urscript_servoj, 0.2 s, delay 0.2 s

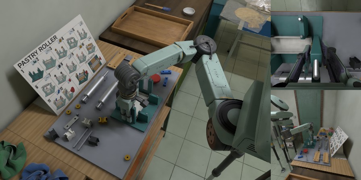R joints 63 98 -76 126 -75 96 -115, 598 8 79, 0 0 -100, 0 100 0, 30. Torso joints 619. Camera 345 428 845, 29 -56 -77, -88 -47 0
servoj([1.0993, 1.7129, -1.3285, 2.2059, -1.3100, 1.6813, -2.0049])
rq_move(190)
set_torso([0.619])

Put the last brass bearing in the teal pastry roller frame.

servoj([1.0910, 1.7712, -1.2264, 2.1514, -1.2084, 1.7421, -2.0167])
